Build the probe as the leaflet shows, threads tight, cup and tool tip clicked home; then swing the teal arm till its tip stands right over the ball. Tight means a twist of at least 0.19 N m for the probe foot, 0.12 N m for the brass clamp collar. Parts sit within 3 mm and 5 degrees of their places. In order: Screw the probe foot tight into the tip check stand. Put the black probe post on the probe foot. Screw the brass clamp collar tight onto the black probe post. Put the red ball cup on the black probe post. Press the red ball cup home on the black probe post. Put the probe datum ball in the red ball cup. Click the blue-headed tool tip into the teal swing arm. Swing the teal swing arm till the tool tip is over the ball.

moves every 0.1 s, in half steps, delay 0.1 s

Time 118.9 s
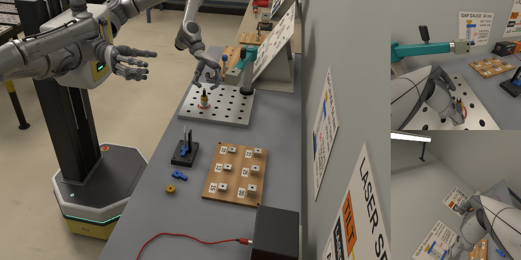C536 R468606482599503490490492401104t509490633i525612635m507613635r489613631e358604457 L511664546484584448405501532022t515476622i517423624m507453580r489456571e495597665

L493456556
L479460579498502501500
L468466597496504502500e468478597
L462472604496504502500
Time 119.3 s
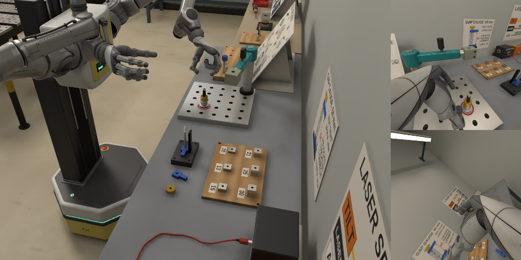C536 R468606482599503490490492401104t509490633i525612635m507613635r489613631e358604457 L508655559483583447405502533028t515480622i517418623m507453580r489456571e491590677

L461476605497506504500e451480603
L460478603497506504500e442480604
L459480601497506504500e434486601
L461480598e428486595
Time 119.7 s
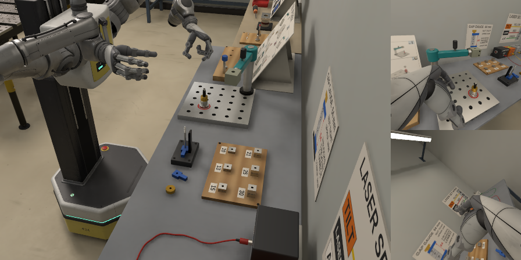C536 R468606482599503490490492401104t509490633i525612635m507613635r489613631e358604457 L500650581481582445406501535028t515480622i517418623m507453580r489456571e480586700

L467482583499504503500e418454564
L476486561e423426525
L484492538e443436503
Le472464494
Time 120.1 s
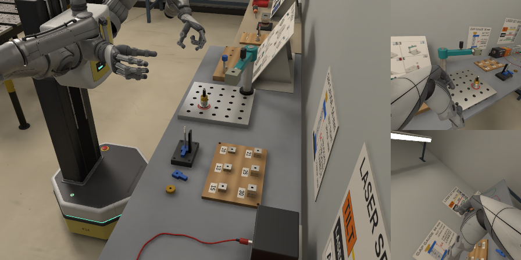C536 R468605482599503490490492401104t509490633i525612635m507613635r489613631e358604457 L494647596479580444407501537028t515480622i517418623m507453580r489456571e464579715

L498500505
hold
hold
B497500500
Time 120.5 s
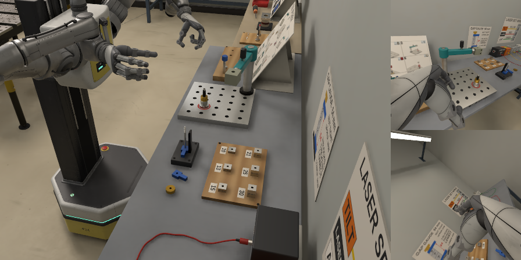C536 R468606482599503490490492401104t509490633i525612635m507613635r489613631e358604457 L494647597478581445407500537028t515480622i517418623m507453580r489456571e460574715

B486500500
B471500500
B457500500
B449500500
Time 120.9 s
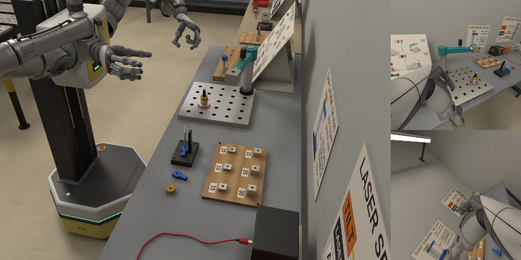C536 R461606483599503490490492401104t509490633i525612635m507613635r489613631e352605459 L486647599478581445407500537028t515480622i517418623m507453580r489456571e454574716

B445500499
B448500499
B456500500
B469500500
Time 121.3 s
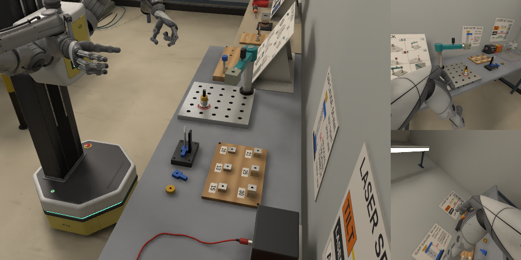C536 R437605489599503490490492401104t509490633i525612635m507613635r489613631e330605464 L463646604478581445407500537028t515480622i517418623m507453580r489456571e433574721

B484500500
hold
hold
hold
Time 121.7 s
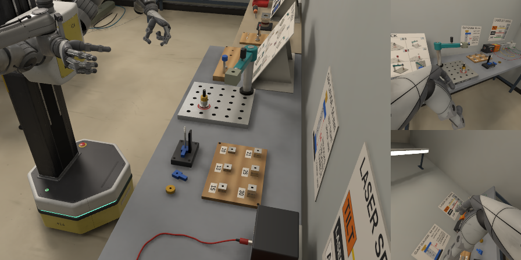C536 R432606490599503490490492401104t509490633i525612635m507613635r489613631e322604466 L458647606478581445407500537028t515480622i517418623m507453580r489456571e425574723

hold
hold
hold
hold
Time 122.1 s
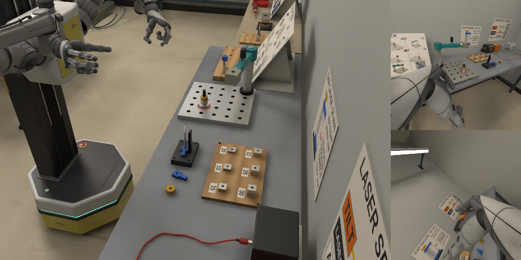C536 R432605490599503490490492401104t509490633i525612635m507613635r489613631e322605466 L458647606478581445407500537028t515480622i517418623m507453580r489456571e424574723

hold
R496500502 L498500501
R496504502e500506500 L496506502e502508499
R496512502e503514501 L496514502e500516500
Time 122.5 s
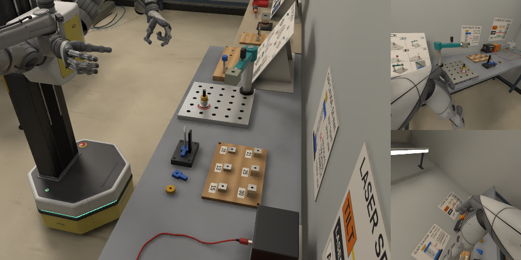C536 R432606490599503490490492401104t509490633i525612635m507613635r489613631e322605466 L458647605478581445407500537028t515480622i517418623m507453580r489456571e425574723

R499520503e503520501 L499520503e500522500
R499526503e503526501 L499524503e500528500
R498532501e503532501 L498532501e502534499
R496536502e501538502 L498538501e504540498
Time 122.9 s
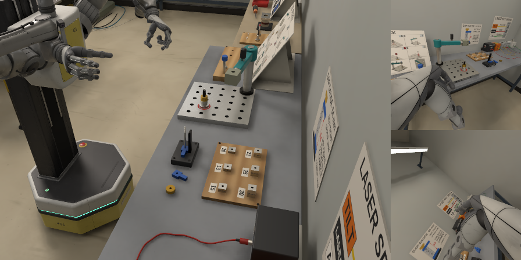C536 R432611490599503490490492401104t509490633i525612635m507613635r489613631e322609466 L458652606478581445407500537028t515480622i517418623m507453580r489456571e425579723

R498542501e503538501 L498544501e504544500
R499550503e503538501 L499550503e507550501
R499548503e503540501 L499550503e507550501
R497544504e503542501 L499546503e504548500
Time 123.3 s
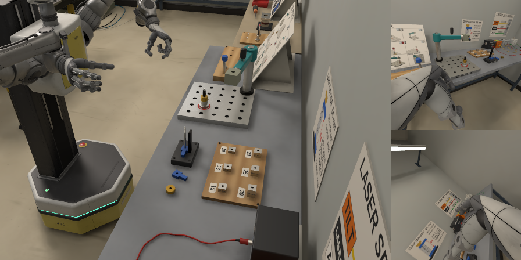C536 R432622490599503490490492401104t509490633i525612635m507613635r489613631e322618466 L458663606478581445407500537028t515480622i517418623m507453580r489456571e425588723

R496540502e502542499 L496540502e502542499
R496538502e502540499 L496538502e502540499
R498538501e503536501 L498538501e502540499
R498536501e501536502 L498536501e501540497
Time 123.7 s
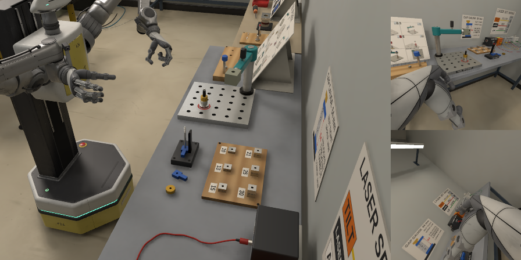C536 R432631490599503490490492401104t509490633i525612635m507613635r489613631e322627465 L458672606478581445407500537028t515480622i517418623m507453580r489456571e426598723

R499538503e501538502 L498538501e501540497
R497540504e503540501 L498540501e502542499
R498540501e503540501 L498540501e502542499
R498538501e500540500 L499538503e500540500
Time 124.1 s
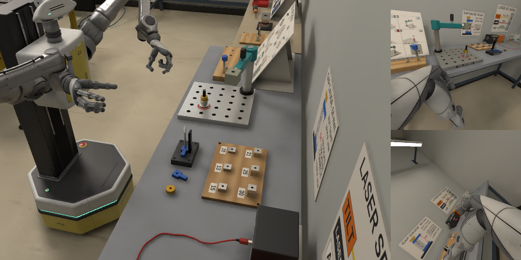C536 R432638490599503490490492401104t509490633i525612635m507613635r489613631e322636466 L458680606478581445407500537028t515480622i517418623m507453580r489456571e426607723

R498540501e503540501 L498540501e502542499
R496540502e503540501 L498540501e502542499
R499538503e503538501 L498540501e502540499
R499538503e503538501 L499538503e499540498
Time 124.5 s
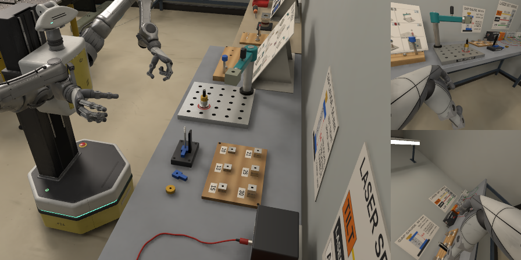C536 R432649490599503490490492401104t509490633i525612635m507613635r489613631e322645466 L458690605478581445407500537028t515480622i517418623m507453580r489456571e426616723

R498540501e501540502 L499542503e502542499
R498540501e500540500 L498542501e502544499
R498538501e502542499 L498540501e502542499
R498538501e502540499 L498538501e500540500
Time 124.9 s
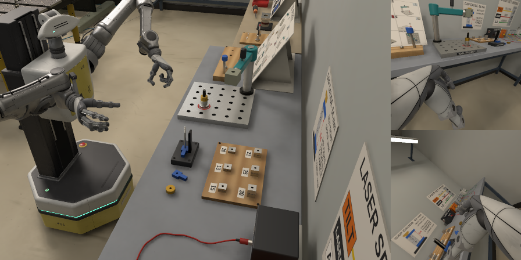C536 R432658490599503490490492401104t509490633i525612635m507613635r489613631e322653466 L458699606478581445407500537028t515480622i517418623m507453580r489456571e426625723

R496538502e501538502 L498538501e499540498
R497542504e503540501 L498542501e502544499
R499540503e503542501 L499540503e500542500
R498540501e502542499 L499542503e500542500
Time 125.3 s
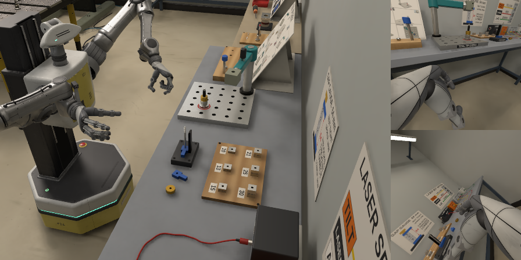C536 R432666490599503490490492401104t509490633i525612635m507613635r489613631e322663466 L458708606478581445407500537028t515480622i517418623m507453580r489456571e426634723

R498540501e500540500 L498540501e502542499
R498540501e503540501 L498540501e502542499
R498542501e503540501 L498542501e502542499
R498540501e503540501 L498542501e502544499
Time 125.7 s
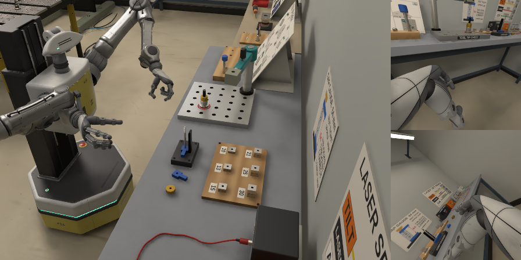C536 R432676490599503490490492401104t509490633i525612635m507613635r489613631e322672466 L458717606478581445407500537028t515480622i517418623m507453580r489456571e426643723

R499540503e503540501 L499540503e502544499
R499538503e503540501 L499538503e500542500
R498536501e500540500 L498538501e499540498
R498540501e500540500 L498540501e501540497
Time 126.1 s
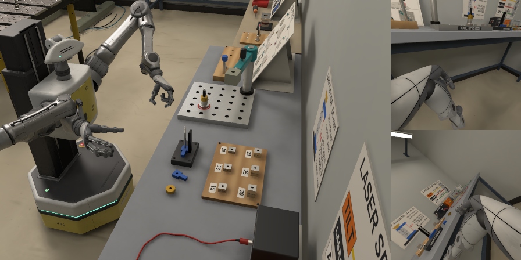C536 R432685490599503490490492401104t509490633i525612635m507613635r489613631e322681466 L458726606478581445407500537028t515480622i517418623m507453580r489456571e426652723

R498540501e500540500 L498540501e502542499
R498540501e502540499 L500540500e502542499
R498540501e502540499 L498540501e502542499
R498538501e503538501 L498538501e500540500
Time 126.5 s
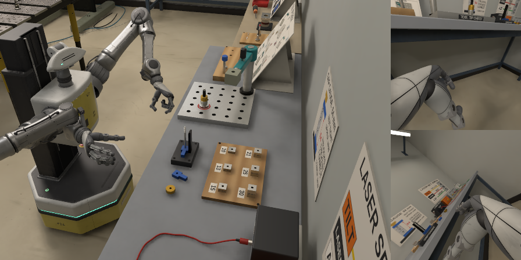C536 R432694490599503490490492401104t509490633i525612635m507613635r489613631e322690466 L458735606478581445407500537028t515480622i517418623m507453580r489456571e426661723

R498536501e501538502 L499538503e500540500
R499534503e501540502 L501536502e499538498
R499532503e500540500 L500532500e494534497
R498524501e500536500 L498526501e494526497
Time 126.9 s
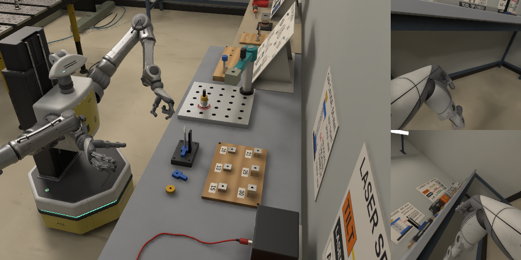C536 R432702490599503490490492401104t509490633i525612635m507613635r489613631e322699466 L458743606478581445407500538028t515480622i517418623m507453580r489456571e425669723

R498516501e500524500 L498518501e497520499
R498510501e502512499 L498510501e502514499
Le502506499
hold
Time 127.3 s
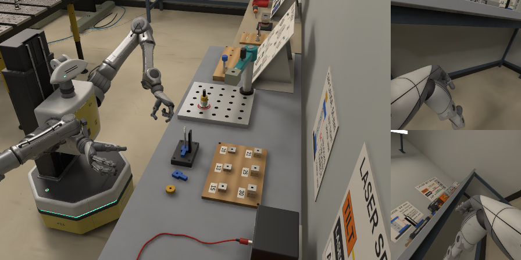C536 R432705490599503490490492401104t509490633i525612635m507613635r489613631e322704466 L458746606478581445407500537028t515480622i517418623m507453580r489456571e424674723

hold
L502516504t500497500i500502500
L506536503
L512564505498502501500t500491498i501508498m500500498r500500498
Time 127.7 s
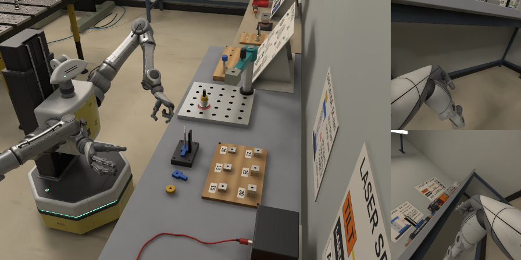C536 R432705490599503490490492401104t509490633i525612635m507613635r489613631e322705465 L458749606478581446407500537026t515479622i517419623m507453580r489456571e425675723

L513586507496502502500t500499500i500501500m500500501r500500501
L516600509495502503500t500495499i501505499m500500499r500500499e555598514
L518606508494504501500t499503501i499497502m500500501r500500501e551604511
L517608507494504501500
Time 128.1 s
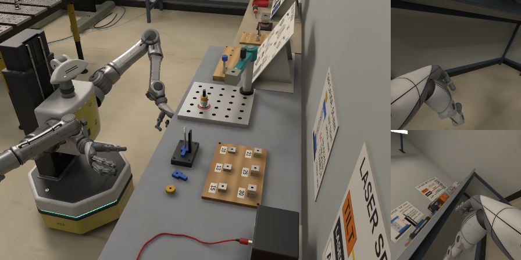C536 R432705490599503490490492401104t509490633i525612635m507613635r489613631e322705465 L461768607476580444408500539019t516474621i517424622m507453579r489456570e436691725

L518608508495502503500
L518608508495502503500
L518610508495504503500
L518610508493504504500
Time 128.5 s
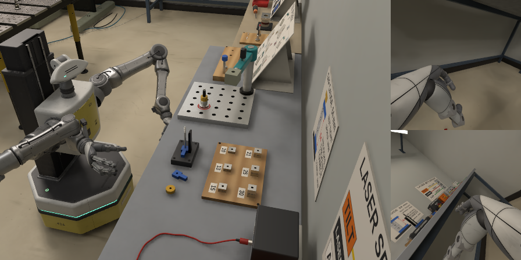C536 R432705490599503490490492401104t509490633i525612635m507613635r489613631e322705465 L465791608473577442409499541024t515477622i517421624m507453580r489456571e444714727

L518608508492504502500e502620508
L518608508492504502500
L518608508493504504500
L518608508493502504500
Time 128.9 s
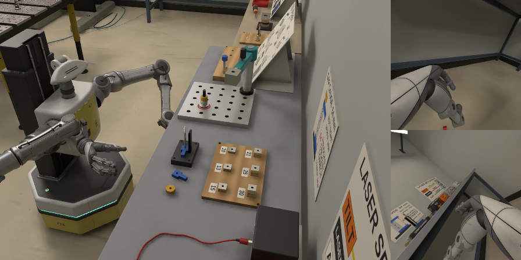C536 R432705490599503490490492401104t509490633i525612635m507613635r489613631e322706465 L469815610469574440411499545024t515477622i517421624m507453580r489456571e445739729

L520608508494502501500
L520608508494504501500
L519608506494504501500
L519608506495502503500
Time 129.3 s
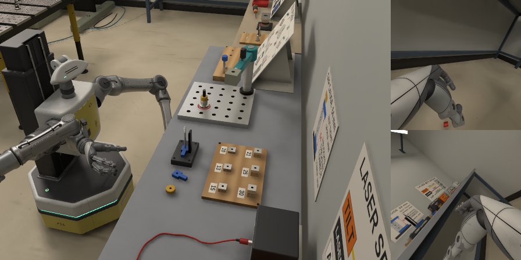C536 R432705490599503490490492401104t509490633i525612635m507613635r489613631e322706465 L473835611466571438412499548024t515477622i517421624m507453580r489456571e439765728

L517608507495502503500
L517606507494502501500
L519608506494502501500e455598449
L519608506496502502500e463590438
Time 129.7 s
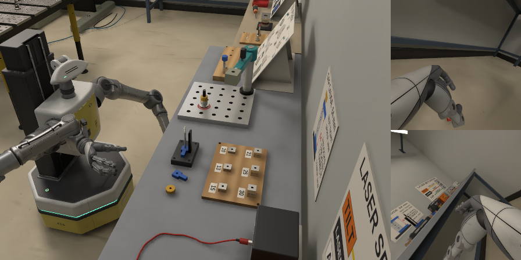C536 R432705490599503490490492401104t509490633i525612635m507613635r489613631e322705465 L477861613462567436414500550024t515477622i517421624m507453580r489456571e431788722

L519606506496502502500e469578430
L517602507
L516592505497500499500
L514570504
